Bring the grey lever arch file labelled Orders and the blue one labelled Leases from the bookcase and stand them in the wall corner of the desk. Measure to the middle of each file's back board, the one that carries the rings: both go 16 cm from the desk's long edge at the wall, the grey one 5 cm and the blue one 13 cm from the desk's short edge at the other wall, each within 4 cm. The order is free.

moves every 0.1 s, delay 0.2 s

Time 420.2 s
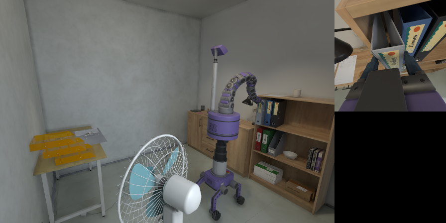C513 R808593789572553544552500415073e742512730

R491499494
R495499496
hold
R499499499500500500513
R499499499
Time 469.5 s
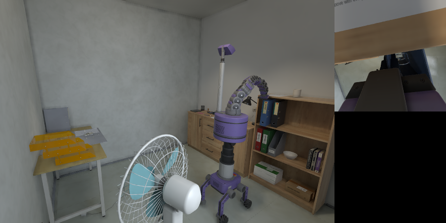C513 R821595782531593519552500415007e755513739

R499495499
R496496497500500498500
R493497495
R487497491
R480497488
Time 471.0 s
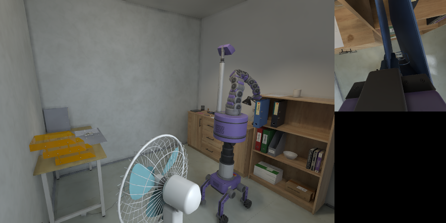C513 R785593759534592520552500414007e718500743

R476494484498500498500
R480491487496499497500
R486490491496499497500
R491493494498500498500
R496496496499500498500
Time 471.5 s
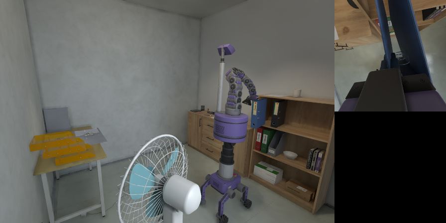C513 R771591751536592516552494415007e703495739

hold
hold
hold
hold
B499503504
B498511514
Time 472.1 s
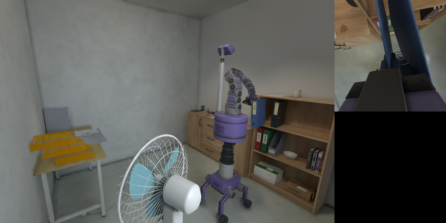C513 R770590750537592514552492415007e699496740

B496522526
B494533537
B491542547
B489549555
B487554563
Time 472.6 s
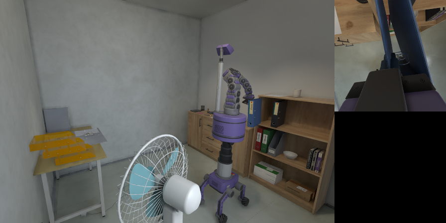C513 R760590761535592517558493419007e688496748

B486558570
B485561574
B484565577
B483566578
B483565577
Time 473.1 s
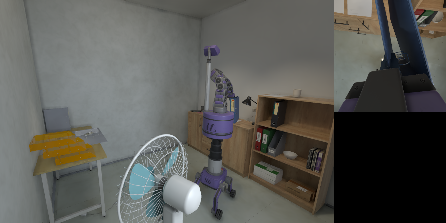C513 R713590802530592525576492435007e648496771

B484563575
B486558569
B487554564
B488548557
B491540547
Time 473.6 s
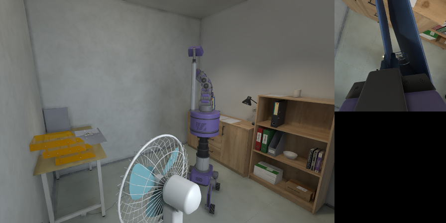C513 R648590832522592532591492459007e596495783

B493532538
B495523527
B497513515
R504497498 B500506507
B505506509
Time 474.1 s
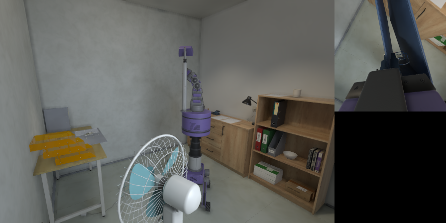C513 R608590840516592536597492475007e567495784

B510513518
B515523530
B520532541
B524540550
B528545559
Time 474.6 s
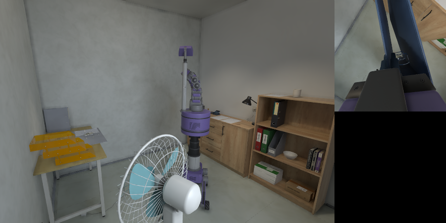C513 R598590845513592537598493481007e556496787

B531549566
B533553572
B534555575
B534557577
B535558577
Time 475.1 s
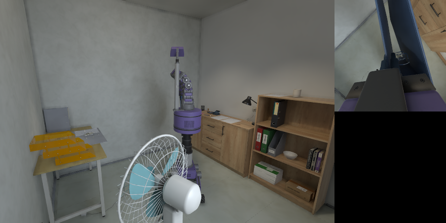C513 R545590865505592539600493504007e518496798

B534556574
B533555573
B531551568
B528545561
B524539553
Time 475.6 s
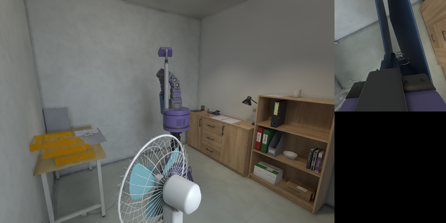C513 R478590871494592539594493533007e472496799

B520532543
B516525534
B511517523
B506509512
B504503506
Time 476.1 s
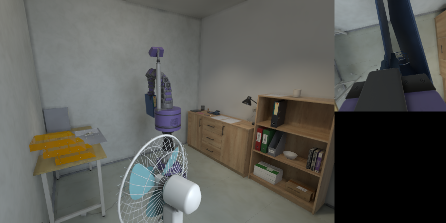C513 R434590863487592537587492550007e443495794

B509501511
B519503522
B529506534
B538509544
B546511554
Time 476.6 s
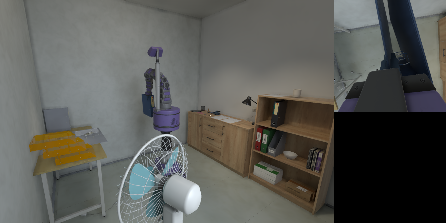C513 R425590863484592536584493554007e436495794

B553513562
B558514568
B562515572
B564515575
B565516578
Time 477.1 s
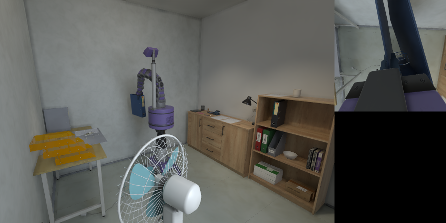C513 R385590863477592532570493571007e411496797

B564516577
B563516575
B560515571
B556514566
B550512559
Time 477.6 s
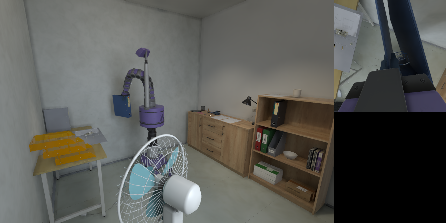C513 R333590850469592524547493588007e378496793

B543510551
B535507542
B526505531
B516503519
B507501508
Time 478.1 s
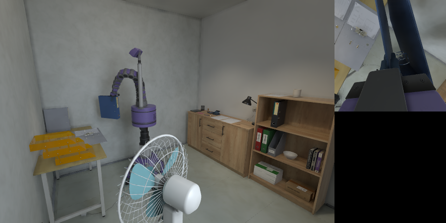C513 R299590830465592517527492596007e354495785

B505498507
B510493514
B519487526
B527481538
B535477548
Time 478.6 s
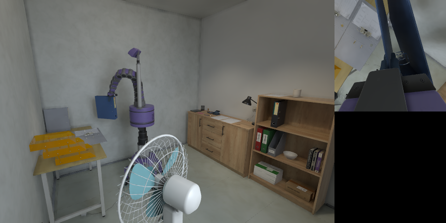C513 R292590825464592515522492597007e349495784

B542474556
B548471564
B552468570
B556466575
B558466577
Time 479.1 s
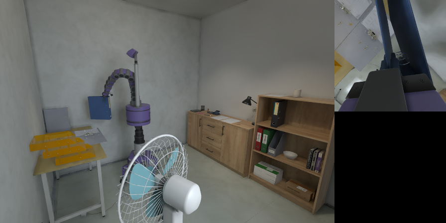C513 R273590819462592508503493600007e337495789

B559465578
B558466577
B555467574
B552469570
B547471564
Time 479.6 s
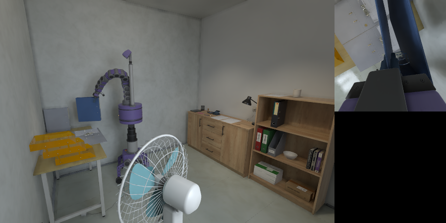C513 R247590802461592497474493596007e317496790

B541474556
B534478546
B527483536
B519487526
B510493514
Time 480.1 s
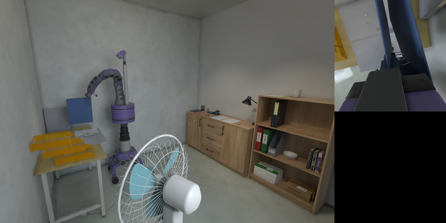C513 R230590783463592488453493588007e302496788

hold
hold
hold
hold
hold
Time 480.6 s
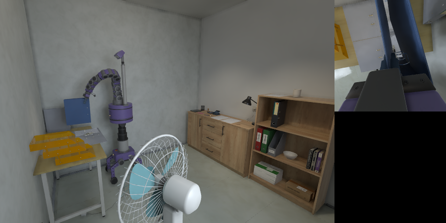C513 R228590778463592486449493586007e299496787

hold
R497498503
R493499505
R487500507499501501500
R481501509
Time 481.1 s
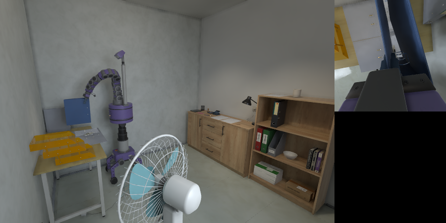C513 R228590778463592486449492586007e298495787

R474504512500502501500
R467505514500502501500
R460505516499502501500
R454505518498503501500
R451508520499503501500e452514510
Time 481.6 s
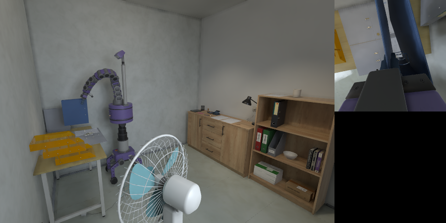C513 R215594783464592486451493587007e283496790

R450507519499503501500
R452507520499503501500
R451507519499503501500
R450507519499503502500
R451508519499503502500
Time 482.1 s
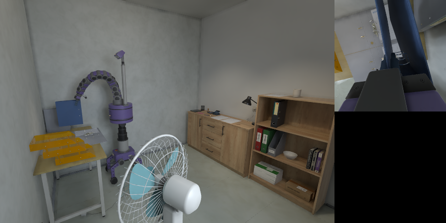C513 R189599792465593486454496589007e258502798

R454508517499503502500
R456510515499503501500
R460511512
R464513510498501502500
R467513508498501502500
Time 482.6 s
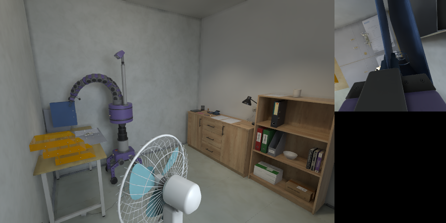C513 R163606801465593487459498591007e235513812

R467514508
R467515507499501502500
R469516506499502502500
R474514505
R479512504
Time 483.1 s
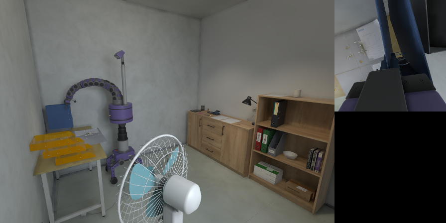C513 R144616807466593486461500592007e217527827

R485511502
R491512501499501502500
R497513498
R500513498
R502512499
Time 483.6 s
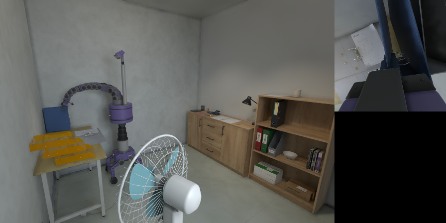C513 R133626810465593486463500593007e207540833

R502508499
R502504499
R502501499
R502499500
hold
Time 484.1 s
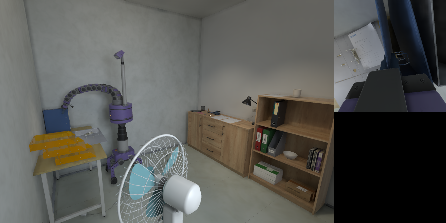C513 R132633809465593485463500593007e206545833

hold
hold
R502497500
hold
hold
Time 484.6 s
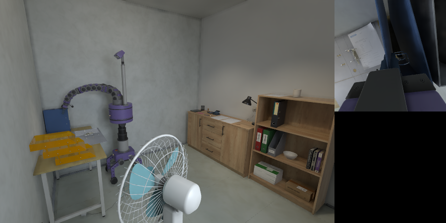C513 R133633809465593486463500593007e206545833

hold
R502497500
hold
hold
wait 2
R502497500
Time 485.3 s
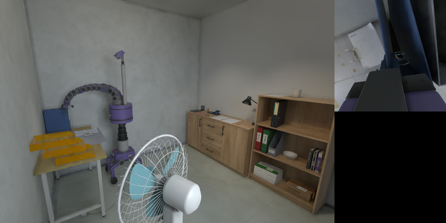C513 R133633810465593486463500593007e206545833

hold
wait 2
R501498500500500500516
hold
R502498500
hold
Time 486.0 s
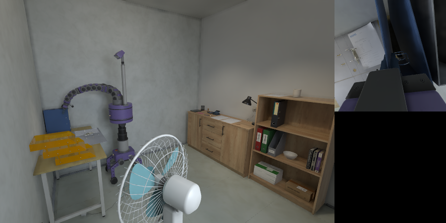C513 R133633810465593486463500593007e206545833

hold
hold
R502497499
R502494499
R504489500
R508481502
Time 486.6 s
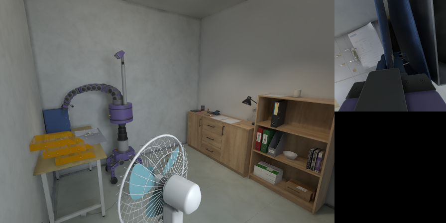C513 R133633810465593486463500593023e206545833

R512473504
R514468504
R515467505
R517468505
R522469505
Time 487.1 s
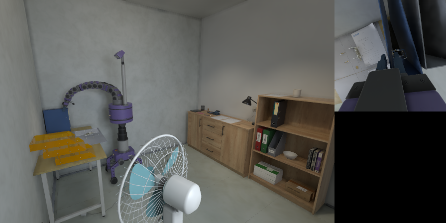C513 R137622811464592486463500593023e211534832

R530471506
R536471507501500499540
R540472508501500499540
R539474508500500500540
R533478506500500500540
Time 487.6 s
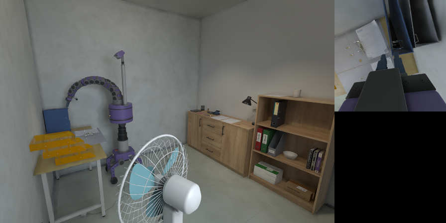C513 R150606815464592486463500593024e224516827

R525484504500500499539
R516490503
R510495502
R505496501
R502497500
